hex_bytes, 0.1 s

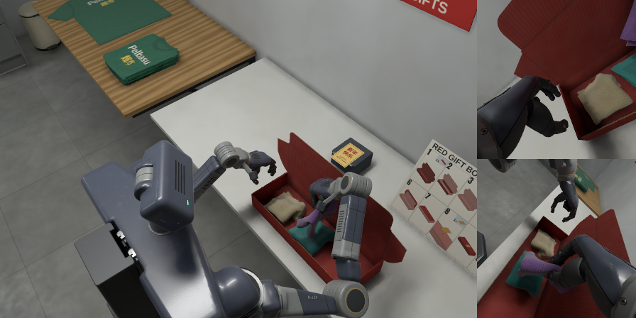R 176 1177 836, 0 100 0, -58 0 82, 6, tips 15 30 126, 25 50 126, 7 52 126, -10 43 56, -22 42 51. L 2 1240 1024, 8 100 5, -81 9 -58, 50, tips 15 -14 124, 24 -79 125, 6 -80 125, -10 -40 66, -22 -39 59. Base. Camera 1382, -5 74 67, 100 7 0

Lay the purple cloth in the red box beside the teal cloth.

7F36F484E800800800FFF8008008008008008008008008008008008008008008008078007FE8008008007AD800800800800800800800800800800800800800800800800800800
